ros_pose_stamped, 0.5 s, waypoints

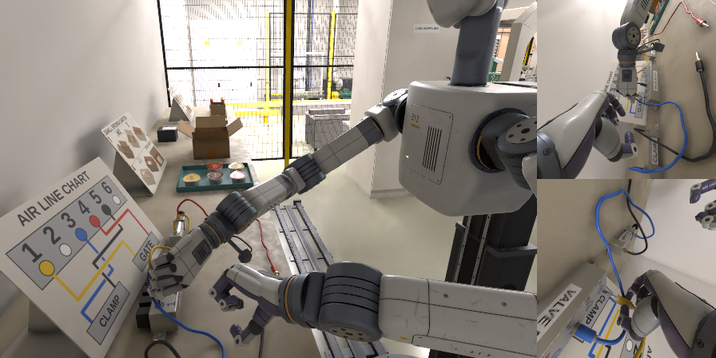R 752 133 103, 92 -9 -39, 6 100 -7, 2, tips 19 34 106, 18 56 109, 6 45 63, -10 43 56, -22 42 51. L 609 292 143, 66 -9 -75, -31 87 -38, 19, tips 17 -23 106, 17 -71 107, 6 -44 74, -10 -40 66, -22 -39 60. Base. Camera 595 703 525, -13 -93 -35, -99 14 -1
right_pose: {position: {x: 0.7522, y: 0.1329, z: 0.1033}, orientation: {x: 0.006, y: 0.832, z: -0.047, w: 0.552}}
right_gripper: {position: 0.0017}
right_thumb: {thumb_x: 0.0189, thumb_y: 0.0339, thumb_z: 0.1063}
right_index: {index_x: 0.0184, index_y: 0.0564, index_z: 0.1090}
right_middle: {middle_x: 0.0063, middle_y: 0.0447, middle_z: 0.0628}
right_ring: {ring_x: -0.0104, ring_y: 0.0429, ring_z: 0.0557}
right_little: {little_x: -0.0221, little_y: 0.0422, little_z: 0.0507}
left_pose: {position: {x: 0.6086, y: 0.2921, z: 0.1428}, orientation: {x: -0.219, y: 0.908, z: -0.130, w: 0.332}}
left_gripper: {position: 0.0191}
left_thumb: {thumb_x: 0.0169, thumb_y: -0.0232, thumb_z: 0.1063}
left_index: {index_x: 0.0171, index_y: -0.0706, index_z: 0.1074}
left_middle: {middle_x: 0.0062, middle_y: -0.0439, middle_z: 0.0743}
left_ring: {ring_x: -0.0097, ring_y: -0.0398, ring_z: 0.0657}
left_little: {little_x: -0.0215, little_y: -0.0392, little_z: 0.0597}
base: {forward: 0.0000, left: 0.0000, turn_left: 0.000}

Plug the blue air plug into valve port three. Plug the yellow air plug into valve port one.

right_pose: {position: {x: 0.7498, y: 0.1340, z: 0.0910}, orientation: {x: 0.006, y: 0.832, z: -0.048, w: 0.552}}
right_gripper: {position: 0.0000}
right_thumb: {thumb_x: 0.0200, thumb_y: 0.0518, thumb_z: 0.0964}
right_index: {index_x: 0.0226, index_y: 0.0375, index_z: 0.0962}
right_middle: {middle_x: 0.0063, middle_y: 0.0457, middle_z: 0.0618}
right_ring: {ring_x: -0.0106, ring_y: 0.0430, ring_z: 0.0553}
right_little: {little_x: -0.0216, little_y: 0.0422, little_z: 0.0508}
left_pose: {position: {x: 0.6087, y: 0.2922, z: 0.1427}, orientation: {x: -0.219, y: 0.908, z: -0.130, w: 0.332}}
left_gripper: {position: 0.0193}
left_thumb: {thumb_x: 0.0170, thumb_y: -0.0230, thumb_z: 0.1063}
left_middle: {middle_x: 0.0062, middle_y: -0.0439, middle_z: 0.0742}
left_ring: {ring_x: -0.0097, ring_y: -0.0397, ring_z: 0.0656}
left_little: {little_x: -0.0209, little_y: -0.0390, little_z: 0.0592}
